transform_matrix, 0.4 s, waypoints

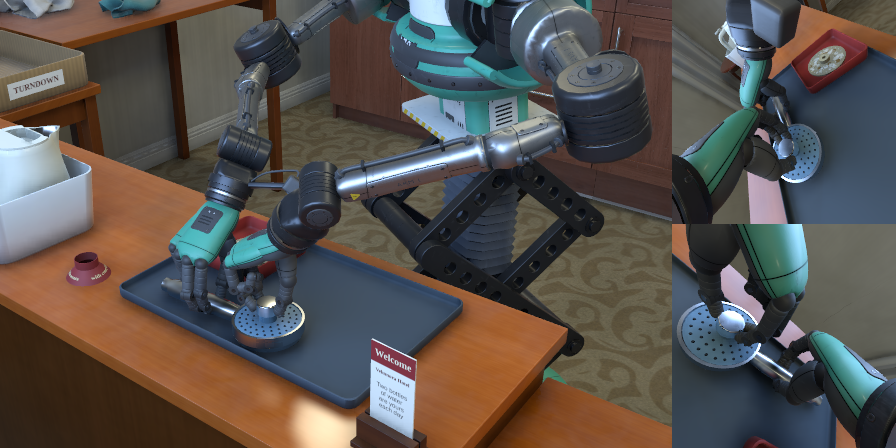R 526 194 26, 2 0 -100, 81 58 2, 19, tips 14 29 124, 21 64 125, 10 63 124, -11 42 56, -22 42 51. L 469 282 59, 0 2 -100, -55 84 1, 24, tips 15 -28 124, 24 -67 125, 6 -65 125, -9 -40 63, -21 -40 57. Base. Camera 725 1193 680, -32 -82 -47, -93 37 -1
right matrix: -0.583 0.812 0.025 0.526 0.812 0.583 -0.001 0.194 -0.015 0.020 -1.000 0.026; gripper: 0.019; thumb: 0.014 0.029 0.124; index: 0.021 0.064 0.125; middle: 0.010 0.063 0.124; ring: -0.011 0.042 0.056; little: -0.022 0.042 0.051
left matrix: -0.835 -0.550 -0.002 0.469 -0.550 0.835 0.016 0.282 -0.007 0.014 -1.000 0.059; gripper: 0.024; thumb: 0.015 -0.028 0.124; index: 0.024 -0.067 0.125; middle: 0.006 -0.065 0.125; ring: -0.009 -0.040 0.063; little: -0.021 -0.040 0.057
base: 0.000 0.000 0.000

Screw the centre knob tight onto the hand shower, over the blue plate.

right matrix: -0.580 0.815 0.018 0.527 0.815 0.580 -0.010 0.192 -0.019 0.009 -1.000 0.012; gripper: 0.004; thumb: 0.022 0.075 0.097; index: 0.020 0.040 0.115; middle: 0.005 0.042 0.113; ring: -0.011 0.043 0.056; little: -0.022 0.042 0.050
left matrix: -0.970 0.243 -0.004 0.471 0.243 0.970 0.008 0.279 0.005 0.006 -1.000 0.058; gripper: 0.009; thumb: 0.016 -0.038 0.121; index: 0.023 -0.062 0.124; middle: 0.006 -0.061 0.123; ring: -0.009 -0.040 0.060; little: -0.021 -0.040 0.053
base: 0.000 0.000 -0.001
